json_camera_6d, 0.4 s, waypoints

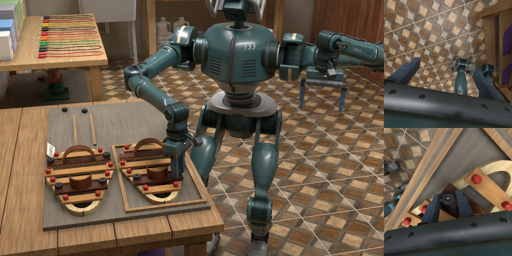R -45 142 1632, 1 91 41, -44 37 -82, 33. L 412 -71 1592, -1 91 40, -96 -12 25, 110. Base. Camera 855, 0 -91 -41
{"right": {"position": [-0.045, 0.142, 1.632], "rotation": [0.897, 0.172, -0.408, -0.442, 0.370, -0.817], "gripper": 0.033}, "left": {"position": [0.412, -0.071, 1.592], "rotation": [-0.278, 0.387, -0.879, -0.960, -0.120, 0.251], "gripper": 0.110}, "base": [0.000, 0.000, 0.000]}

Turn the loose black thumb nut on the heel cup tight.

{"right": {"position": [-0.045, 0.143, 1.632], "rotation": [0.937, 0.134, -0.322, -0.349, 0.388, -0.853], "gripper": 0.000}, "left": {"position": [0.412, -0.071, 1.592], "rotation": [-0.278, 0.387, -0.879, -0.960, -0.120, 0.251], "gripper": 0.110}, "base": [0.000, 0.000, 0.000]}
